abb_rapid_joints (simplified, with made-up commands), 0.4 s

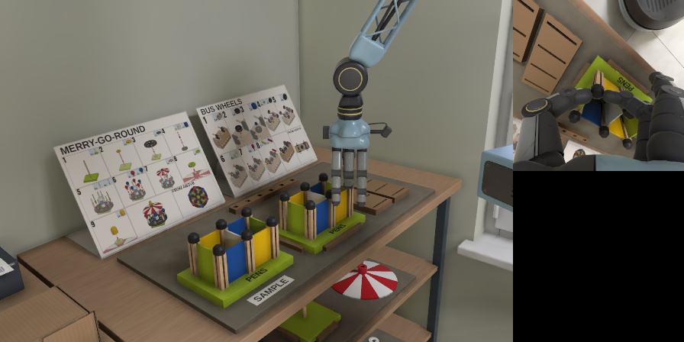R joints 6 46 30 114 -45 31 -91, 626 178 127, 1 0 -100, -84 54 -1, 17, tips 0 -23 158, 30 95 177, 0 17 160, -30 95 176. Torso joints 620. Camera -377 849 627, 86 -36 -36, -40 -91 -5
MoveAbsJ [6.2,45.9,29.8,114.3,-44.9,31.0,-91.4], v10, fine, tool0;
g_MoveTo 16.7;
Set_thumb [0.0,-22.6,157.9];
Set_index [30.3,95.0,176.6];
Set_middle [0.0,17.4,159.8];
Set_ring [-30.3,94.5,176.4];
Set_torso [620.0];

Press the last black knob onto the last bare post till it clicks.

MoveAbsJ [6.5,46.0,30.1,114.3,-44.5,31.4,-91.9], v10, fine, tool0;
g_MoveTo 17.0;
Set_thumb [0.0,-23.7,158.1];
Set_index [30.3,94.9,176.7];
Set_middle [0.0,16.4,159.7];
Set_ring [-30.3,94.1,176.5];
Set_torso [619.0];
